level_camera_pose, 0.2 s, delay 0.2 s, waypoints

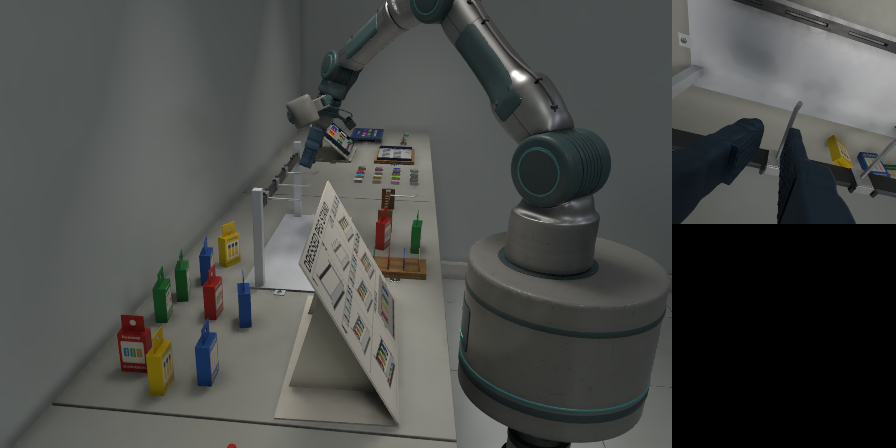R -70 393 1539, -33 94 0, -13 -5 -99, 20. Base. Camera 611, 0 34 94, 100 -1 0
R482598635467594500487495401020 B500500500

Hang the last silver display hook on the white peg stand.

R496597646466594500487496401020
